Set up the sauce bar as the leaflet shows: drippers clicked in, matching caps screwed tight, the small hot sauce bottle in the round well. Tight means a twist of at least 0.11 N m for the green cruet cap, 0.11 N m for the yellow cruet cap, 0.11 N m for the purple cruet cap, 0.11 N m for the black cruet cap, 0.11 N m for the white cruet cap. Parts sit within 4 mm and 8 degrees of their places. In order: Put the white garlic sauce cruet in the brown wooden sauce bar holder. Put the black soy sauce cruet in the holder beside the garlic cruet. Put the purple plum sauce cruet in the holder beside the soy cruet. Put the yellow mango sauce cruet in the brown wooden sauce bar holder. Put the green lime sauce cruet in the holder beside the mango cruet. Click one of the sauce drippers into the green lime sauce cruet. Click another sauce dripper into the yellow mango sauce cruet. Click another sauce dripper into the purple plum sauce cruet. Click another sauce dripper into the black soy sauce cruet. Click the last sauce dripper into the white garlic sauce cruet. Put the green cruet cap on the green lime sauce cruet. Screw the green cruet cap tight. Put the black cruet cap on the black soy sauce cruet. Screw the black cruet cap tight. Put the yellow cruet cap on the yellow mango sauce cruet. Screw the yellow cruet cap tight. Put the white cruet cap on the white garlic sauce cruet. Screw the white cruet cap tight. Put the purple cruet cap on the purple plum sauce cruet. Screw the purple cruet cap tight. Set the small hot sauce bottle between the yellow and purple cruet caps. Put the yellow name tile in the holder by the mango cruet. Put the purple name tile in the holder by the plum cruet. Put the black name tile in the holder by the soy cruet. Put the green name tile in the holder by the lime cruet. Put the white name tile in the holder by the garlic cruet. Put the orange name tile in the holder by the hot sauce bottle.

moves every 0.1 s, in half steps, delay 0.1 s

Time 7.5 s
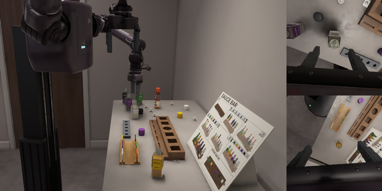C516 R482532491500600501587500550110e449451421 L491605612500600500541501409068e436503649

R484570417500580500500e486550435 L497500500
R483570415500580500500e484554437 L496498498
R486568415500580500500e479556440
R486570415500578500500e472560443
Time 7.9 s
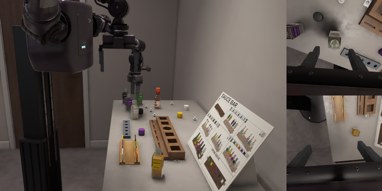C516 R479546475500600501600500498110e446460410 L491605612500600500541500409068e436503649

R486570415500578500500
R487568417497580500500
R486570415497580500500
R486570415500578500500
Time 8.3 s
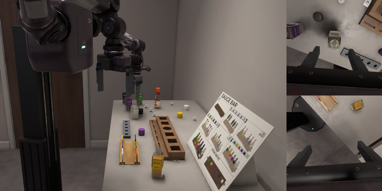C516 R477562456500600500580500440110e438475397 L491605612500600500541500409068e436503649

R486568415500580500500
R487568414499580498500
R488570416499578498500
R488570416498578501500
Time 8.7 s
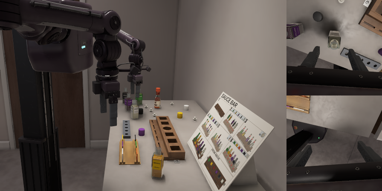C516 R474578438500600501531501405110e423494389 L491605612500600500541500409068e436503649

R488568416498578501500
R489568420497574500500
R492558443499554498500
R493544465499532498500
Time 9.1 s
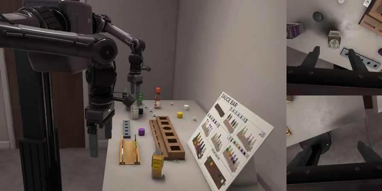C516 R471593421499600501475501403110e410507388 L491605612500600500541501409068e436503649

R498522484
hold
R500498500499500498500e509492498
Re505492496 Le500504500
